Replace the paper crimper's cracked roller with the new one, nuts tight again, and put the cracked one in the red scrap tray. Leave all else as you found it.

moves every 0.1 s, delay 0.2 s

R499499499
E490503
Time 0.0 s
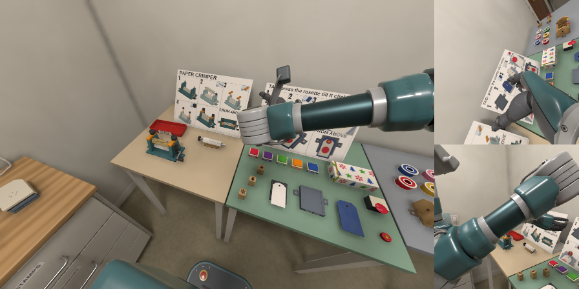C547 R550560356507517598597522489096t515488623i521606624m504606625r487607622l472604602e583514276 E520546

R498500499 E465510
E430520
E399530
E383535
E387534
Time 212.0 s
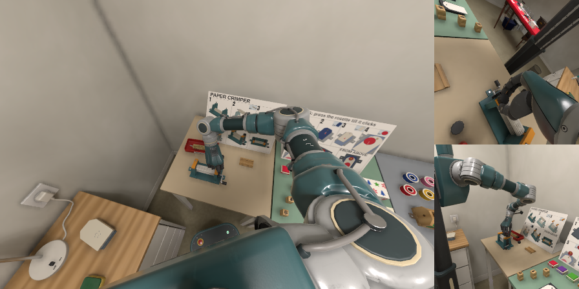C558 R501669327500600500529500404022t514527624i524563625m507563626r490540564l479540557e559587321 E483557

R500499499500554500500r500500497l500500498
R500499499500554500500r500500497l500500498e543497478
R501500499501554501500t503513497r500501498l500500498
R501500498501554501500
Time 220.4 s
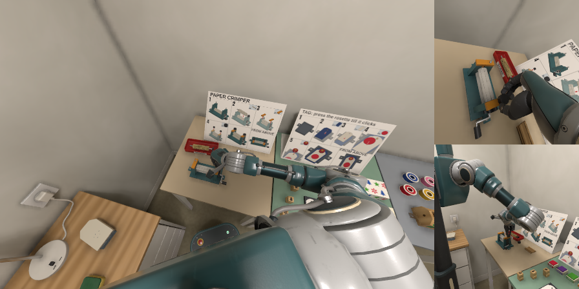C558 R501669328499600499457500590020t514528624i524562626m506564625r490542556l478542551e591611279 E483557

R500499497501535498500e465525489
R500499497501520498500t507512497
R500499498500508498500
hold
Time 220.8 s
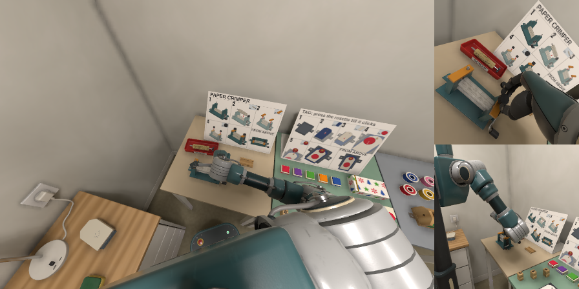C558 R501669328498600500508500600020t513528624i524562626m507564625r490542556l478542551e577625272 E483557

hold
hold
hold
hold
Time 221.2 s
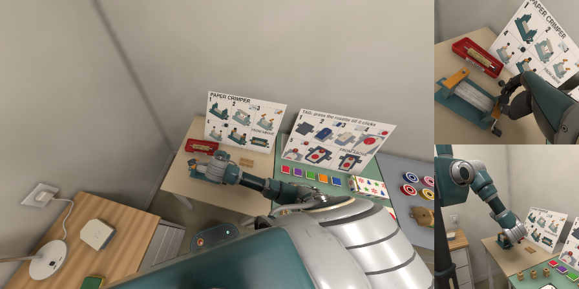C558 R501669328499600500520500598020t515528624i524562626m507564625r490542556l478542551e574626272 E483557

R501499497500514499500
R501499497500526499500t504509498i498493498m499494498
R499499497500524499500t501504499i499497499m500498499
R499499497500512499500t501500500i500500499m500501500
R500499498500504499500t500498500i500501500m501501500
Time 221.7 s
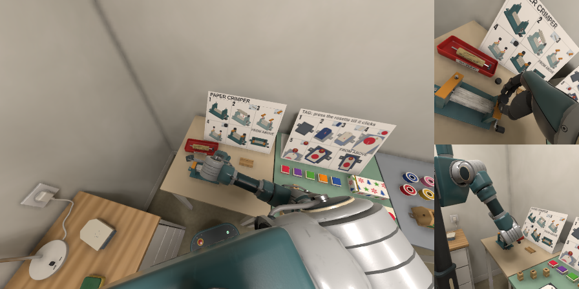C558 R501669328499600500536500593021t515527624i524562626m506563625r490542556l478542551e569629270 E483557

Rt500498500i500502500m500502500
Rt500497500i499501500m500502500
R499500498t500495500i499506500m500506500r500499501l500499501
Rt500496500i499508499r500497503
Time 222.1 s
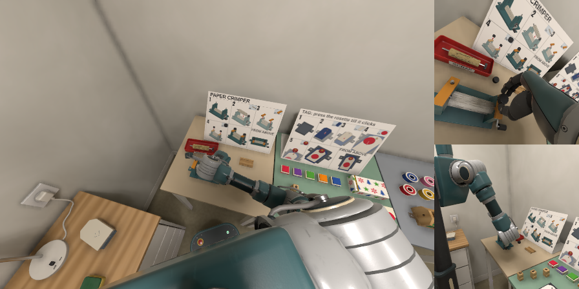C558 R501669328500600500546500589025t515525624i525565626m507566625r490542556l478542551e565631270 E483557

Rt500499500i500506499m500503500r500499506l501498505
R499499499i500502500r500499505l501499504
R499494499t500497500i500503500m500504500l501498504
R499485499r500500502l501499503
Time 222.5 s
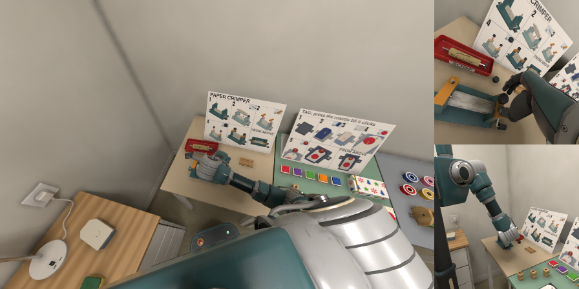C558 R501669327500600500546500589035t515522624i524573625m507571625r490540561l479540554e565631270 E483557

R500478501501493500500i500502500r500500502l500500502
R501477505500479500500r500500502l500500502e525486515
R503482508500467500500r500500502e540476518
R504490511500460500500l500500501e547469518
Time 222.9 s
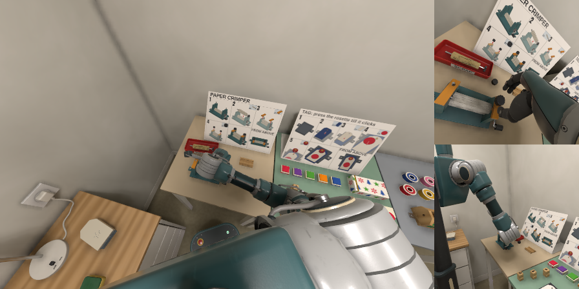C558 R501663328500600501540500592041t515519624i524575625m507575625r490540564l479539558e566630271 E483557

R503498511500456500500r500500501e547464515
R502503511500455500500e545461516
R502505511500455500500
R503507511500455500500
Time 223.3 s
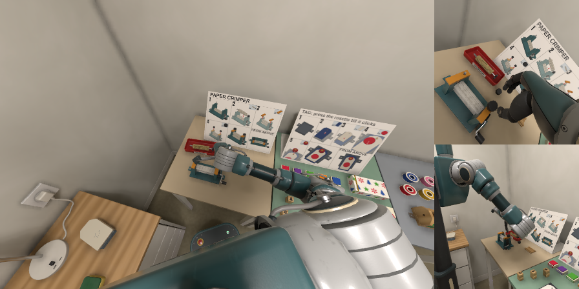C558 R502660332500600500493500600042t515519624i524575625m507575625r490540565l479539559e582619278 E483557

R504507512499455501500
R504508511499456501500
R503509512500458501500
R503509511500461501500e500472527
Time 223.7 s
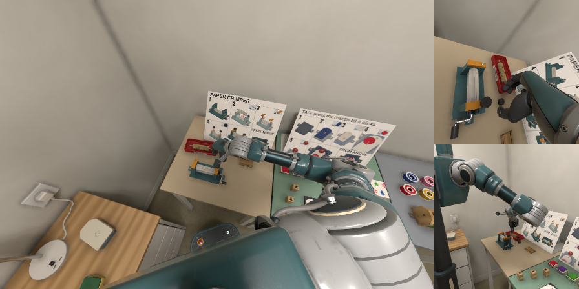C558 R503663337501600500430501572042t515519624i524575625m507575625r490540566l479539559e594604285 E483557

R503509511500464501500
R503510511500464501500
R503511510500463500500
R502512510500461500500
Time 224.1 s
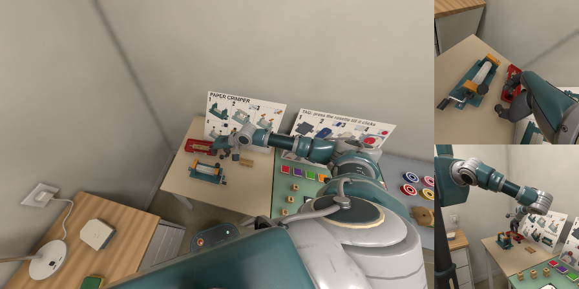C558 R504667342501600500403501526042t515519624i524575625m507575625r490540566l479539559e595593295 E483557

R502514510500458500500
R502517511500456501500
R502520511500455500500
R502522510500461500500
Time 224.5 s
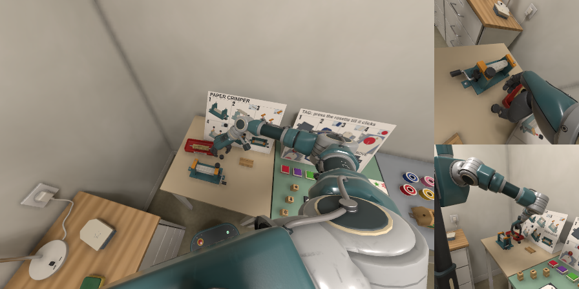C558 R506671346501600500402501479042t515519624i524575625m507575625r490540566l479539559e585595303 E483557

R501522507500471499500
R502518503500482499500
R501509500
hold
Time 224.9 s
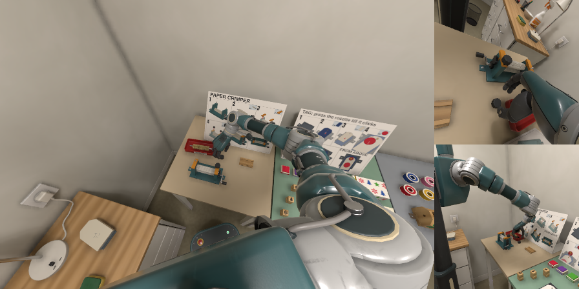C558 R507681350499600500428499430042t515519624i524575625m507575625r490540566l479539559e568600310 E483557

R500499499501500500500
hold
hold
hold
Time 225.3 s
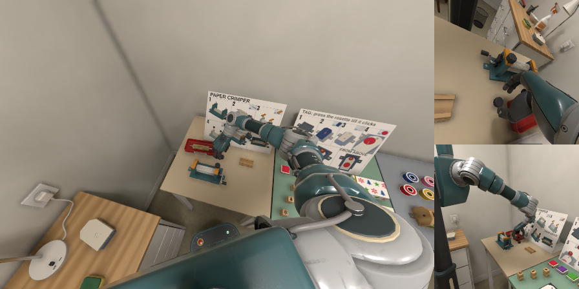C558 R507682350499600500431500427042t515519624i524575625m507575625r490540566l479539559e565601311 E483557

hold
R499489499t500501500m500499500
R499482499t500506500i500497500m499497499r500500499
R499489500t500501500i500499500m500499500r500500501
R499506499t500506499i500497499m500497499r500500499
R498522499t500499500i500499500m500499500r500500501
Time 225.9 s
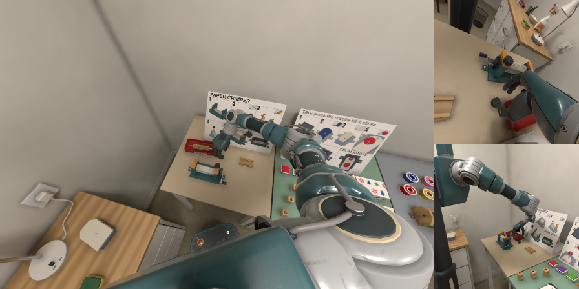C558 R507678350499600500431500427037t515522624i524574625m506573625r490540565l479539559e566600311 E483557

R498529499t500501500i500498500m500498500
R499528499t500502501i500497501m500496501
R500521499i500496500
R500511499t500504500i500495500m500495500
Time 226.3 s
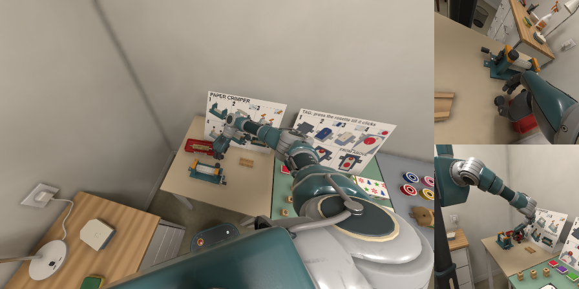C558 R506687351499600500431499427034t515523624i524572625m506572625r490540566l479539559e562603311 E483557

Rt500505500i500495500m500494500
Ri500495500m500495500
Rt500501500i500495500
Rt500502499i500499499
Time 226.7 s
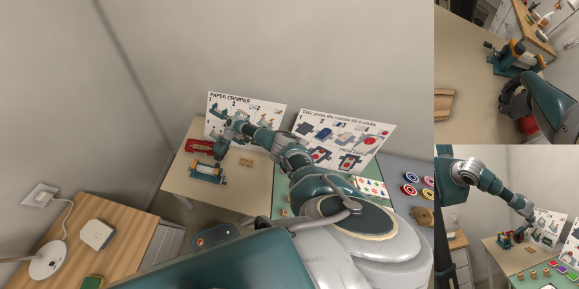C558 R507691351499600500431499427024t515527624i524566625m506566625r490540566l479539559e558605310 E483557

Rt500508498i500498499m500496498r500500499
Rt501514497i499496499m500495498r500500497l501501498
Rt501516496i499494499m500493497
Rt501514496i499493498r500500497l501500497
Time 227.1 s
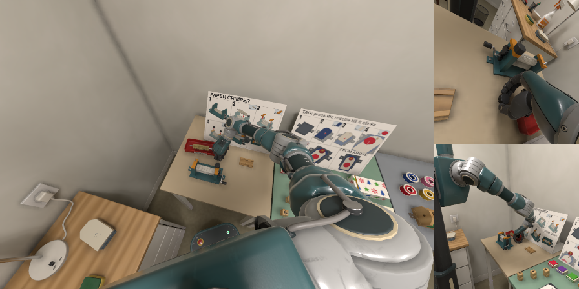C558 R507691351499600500431500427021t515528624i524564625m506564625r490540566l479539559e558605310 E483557

Rt501514496i499492498m499492497r500500497l500500498
Rr500500497l500500498
Rr500500497l500500498
hold
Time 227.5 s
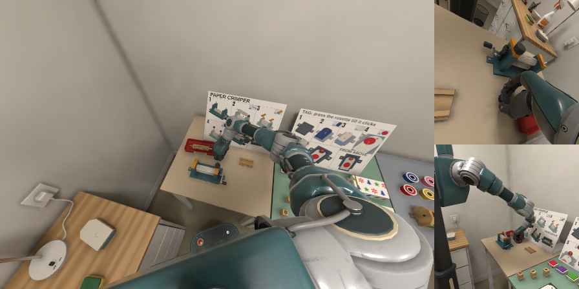C558 R507691351499600500431500427020t515529624i524564625m506564625r491540562l479539556e558605310 E483557

Rr500500497l500501498
hold
R500496498e501497503
R500492498r499501499l500501498e504494503
R498481498500497500500e508491505
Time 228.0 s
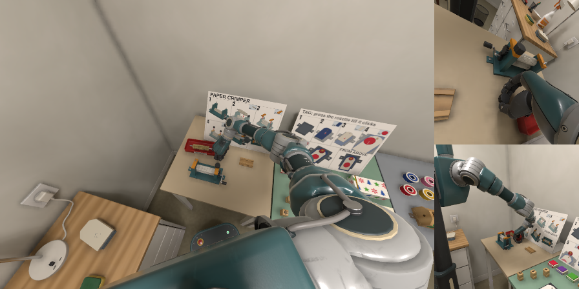C558 R507691351499600500431500427020t515529624i524564625m506563625r491540558l479540553e558605310 E483557

R494468496500493500500e509488506
R486458493500484500500r500502499l500501499e502485510
R477455489500472500500e487483515
R469461485500463499500e471486519
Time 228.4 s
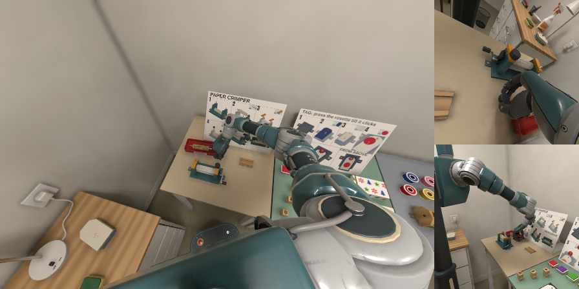C558 R506684350499600500435500424020t515529624i524564625m506563625r490541557l478541551e562601312 E483557

R466469484500459499500e461487519
R466476484499458499500
R466481484499457499500
R467485484500457499500
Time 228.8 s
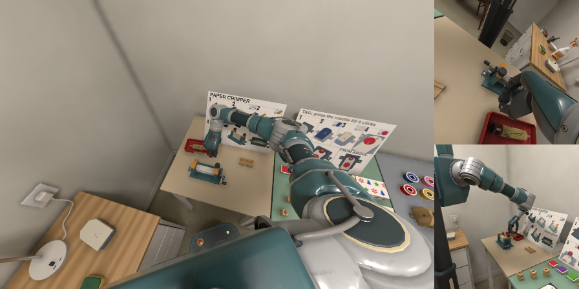C558 R497670346500600501467501406020t515529624i524564625m506563625r490542556l478542551e554595318 E483557

R467488484500458500500
R468490484500459500500
R468494484500461499500e455487502
R474499487500468499500e461485501
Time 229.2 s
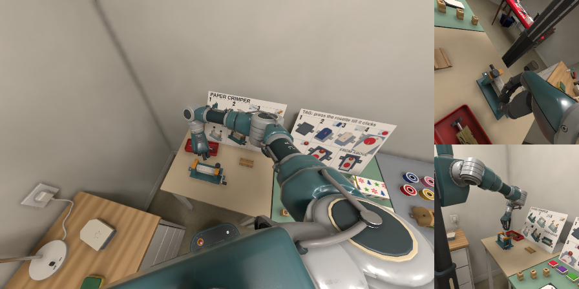C558 R483663340500600500533501406020t515529624i524564625m506563625r490542556l478542551e537592321 E483557

R483506492500479499500e471492498
R492508496500489500500
hold
R499501498
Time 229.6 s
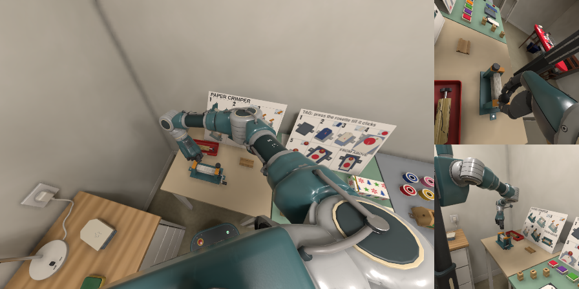C558 R473662335500600500571500429020t515529624i524564625m506563625r490542556l478542551e523588322 E483557

hold
hold
hold
hold
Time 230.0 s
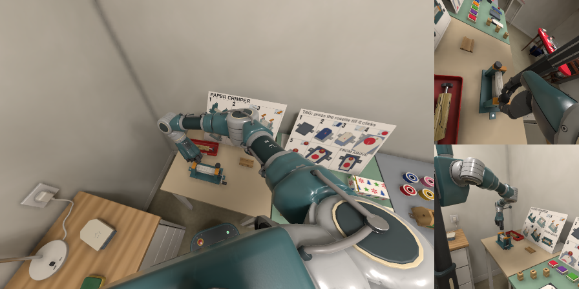C558 R472664335500600500573500432020t515529624i524564625m506563625r490542556l478542551e521588321 E483557

hold
R500505499
R501509499
R500511498
R500509498
R499507498
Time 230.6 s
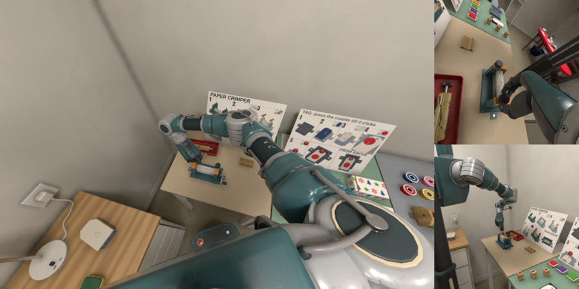C558 R472666335500600500573500431020t515529624i524564625m506563625r490542556l478542551e520589320 E483557

hold
Rt500514496m500494498r500501499
R500500498
hold
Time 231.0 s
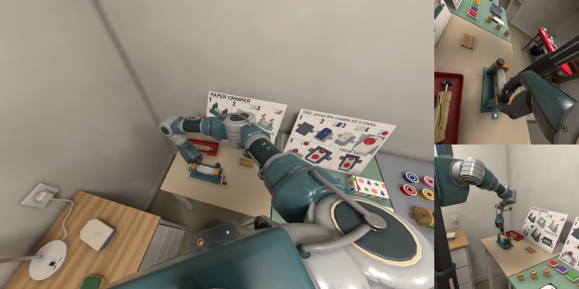C558 R472669335500600500573500432020t515529624i524564625m506563625r490543556l478542550e519591319 E483557

hold
R500500498500521500500
R500500498500542500500
R500500498500554500500e526509501
R500500498500554501500
R500500498500555501500
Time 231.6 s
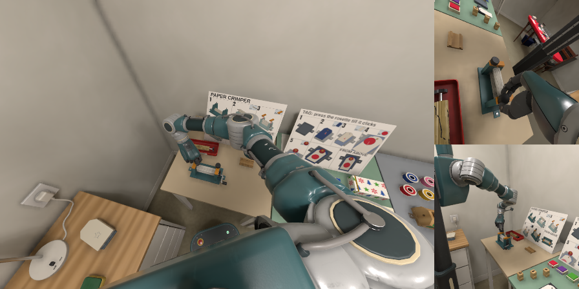C558 R472669335500600500552500415020t515529624i524563625m506563625r490543555l478542550e523592319 E483557

R500500498500555501500e548511496
R500501498500555500500
R500501498500555500500
R500500498500555501500t504515496
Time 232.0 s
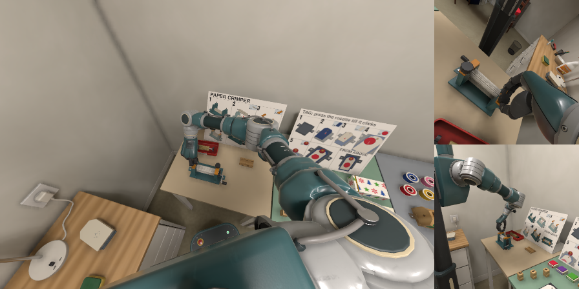C558 R472669335500600500480500402020t513528624i524563625m506563625r490543555l478542550e538596319 E483557

R500500498501555501500e551505486
R500501498501554501500
R500501498501553500500
R500500498500549501500e530508481
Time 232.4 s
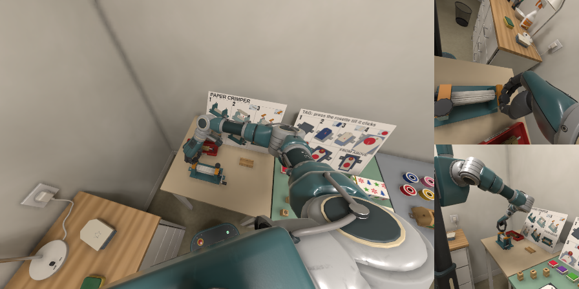C558 R472669335500600500418500442020t513528624i524563625m506563625r490543555l478542550e558600314 E483557

R500500498500545501500
R500501497501543500500
R499501497501545500500
R499501497501547500500t504514496i498492497
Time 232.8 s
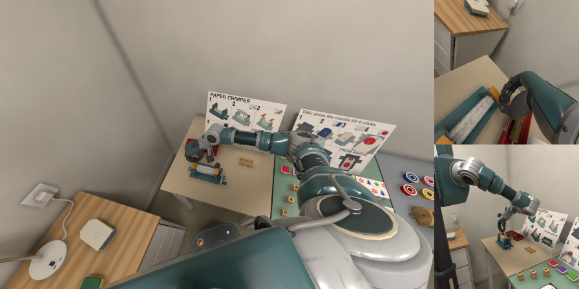C558 R472669335500600499400500507020t514529624i524563625m506564626r490543555l478542550e571602308 E483557

R499500497501551500500
R499500498501553500500
R499500498501555500500
R499500498501556499500
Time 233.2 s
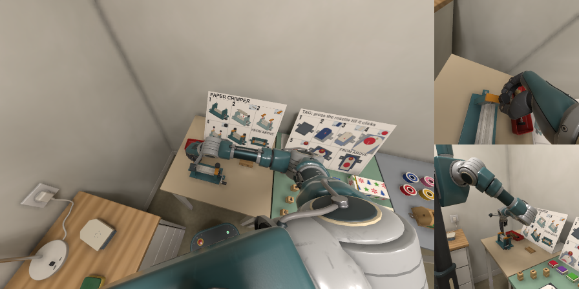C558 R472669335500600500424500565020t514529624i523564625m506564626r490543555l478542550e570613297 E483557

R499500498500556499500e449528476
R499500498500555499500
R499500498501554499500
R499500498501551499500t502510497i499493498m500495498e444509486
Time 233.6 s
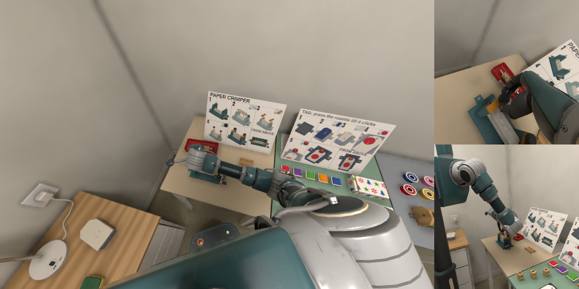C558 R472669335499600500490500600020t515529624i523564625m506564626r490543555l478542550e555627285 E483557

R499500498500534499500t500504499i500498499m500498499
R499500498500515499500t500499500i500501500m500501500
R500500498500504499500t500499500i500501500m500501500
Rt500498500i500502500m500502500
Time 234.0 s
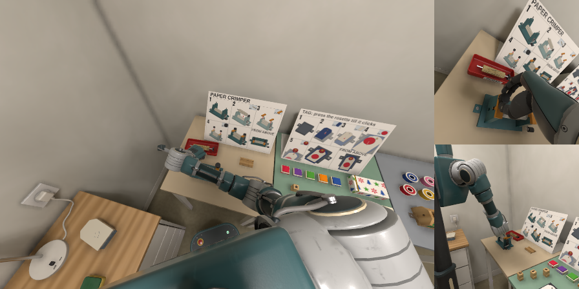C558 R472669335499600500552500585020t515529624i524565625m506564625r490543555l478542550e536632279 E483557

Rt500497500i500502500m500502500
R499499499t500495500i500505500m500506500r500499501l500499501
Rr500499502l501497503
Ri500502500r500499505l500499504
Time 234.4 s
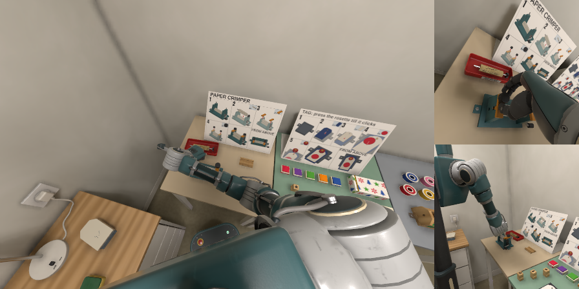C558 R472669335500600500555500583024t515527624i524567625m506566626r490543555l478542550e534632279 E483557

R499499499500488500500r500499504l501498504
R499499499500467500500r500499506l501499505
R501500499500450500500r500499505e555491515
R501500499500444500500r500499504l500500503
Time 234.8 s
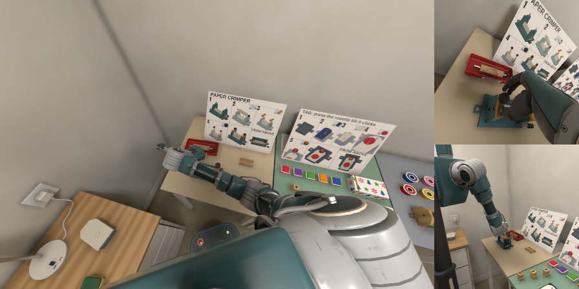C558 R472669335500600500555500584033t515523624i524571625m506571626r490542559l478540554e535631279 E483557

R501500499500443500500
R499499499500442501500l500500501e553470526
R499499498499442501500
R499498499499442501500
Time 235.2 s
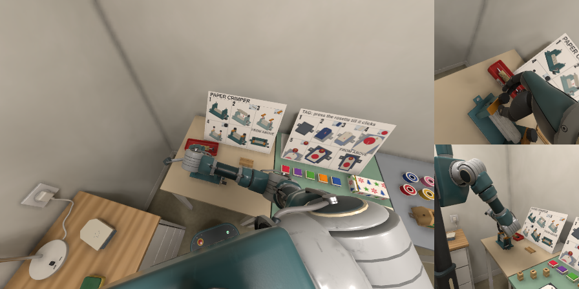C558 R472669335501600500482500598034t515523624i524571625m506572626r490540565l479539559e556626286 E483557

R500498499499445501500
R500497500500449501500
R500498500500453501500
R499499500499455501500
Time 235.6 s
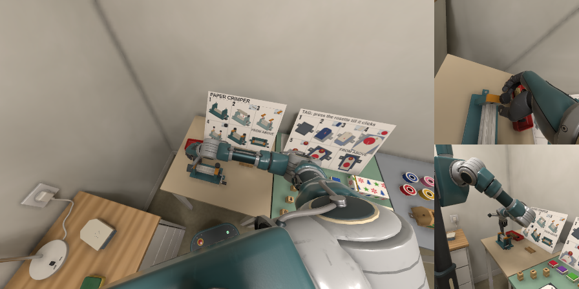C558 R472669335501600500417501556034t515523624i524571625m506572626r490540565l479539559e571612298 E483557

R499499500499456501500
R499498500499455500500
R499498499499451500500
R498498499499448500500
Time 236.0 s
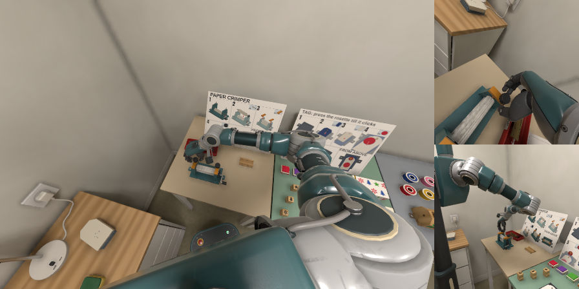C558 R472669335501600500400501496034t515523624i524571625m506572626r490540565l479539559e569600310 E483557

R498499498499445501500e453495517
R498499498499444500500
R499499499500443500500
R499499499500442499500t500503500i500497500m500496499
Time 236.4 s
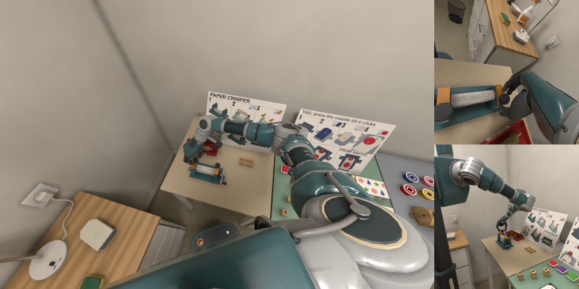C558 R472669335500600500427500432034t515523624i524571625m506572626r490540565l479539559e555598316 E483557

R499499498500442499500t500504500i500496500m500494499
R499498498500449498500i500496500m500495500e451488503
R500498499500470498500t500503500i500496500m500496500
R500499499500491499500t500499500i500496500m500496500
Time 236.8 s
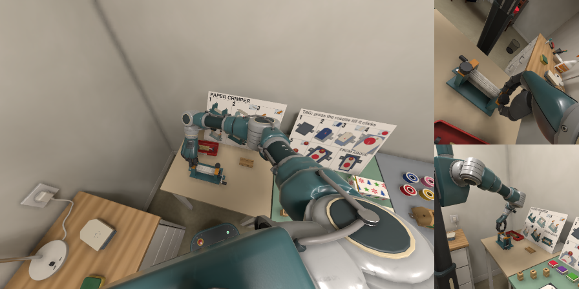C558 R472669335499600500487500401030t515524624i524569625m506569625r490540565l479539559e534595320 E483557

R501500499500503499500i500496500m500495500
R500500499500512500500i500495500
R500500499501529500500i500495500m500501500
R500500499501545500500t501504500i500499500m500498499e539508498
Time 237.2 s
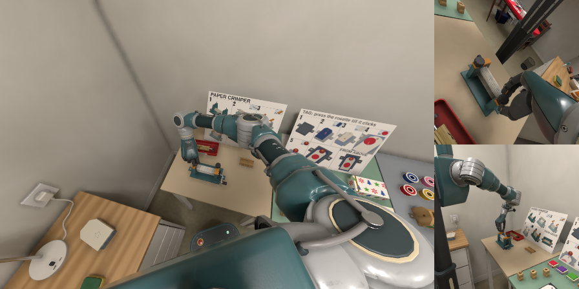C558 R472668334500600499521500402024t515524624i524564625m506563625r490540566l479539559e529593320 E483557

R500500499500553500500t501509498i499497498m500496498r500500499l500501499
R499499499500555500500t501514497i498495498m500492497r500500497l501500497
R499499499500555500500t501513497i499494498l501500497e553507489
R499499499501555501500i499493498m500491497r500500497l501500497
